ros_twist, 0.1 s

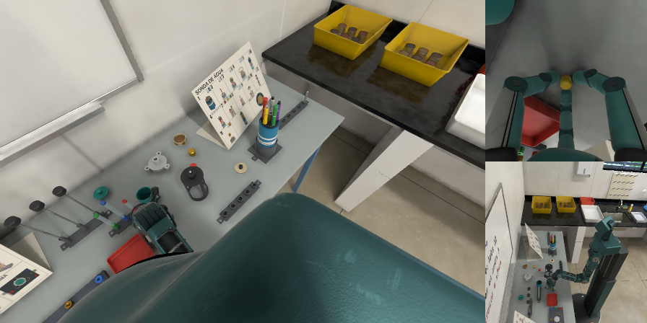R 427 -59 837, 0 0 -100, -100 -4 0, 24, tips 0 -20 153, 18 10 152, -17 10 152. Base. Head -56 57. Camera 69 -58 1593, 31 -45 -84, -83 -56 0

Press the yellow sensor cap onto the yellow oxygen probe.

twist: {linear: {x: 0.000, y: 0.000, z: 0.000}, angular: {x: 0.01, y: -0.02, z: 0.11}}
gripper: {position: 0.014}
thumb: {thumb_x: 0.000, thumb_y: 0.000, thumb_z: 0.000}
index: {index_x: 0.000, index_y: 0.000, index_z: 0.000}
middle: {middle_x: 0.000, middle_y: 0.000, middle_z: 0.000}
cmd_vel: {linear: {x: 0.000, y: 0.000}, angular: {z: 0.00}}
head: {pan: 0.00, tilt: 0.00}
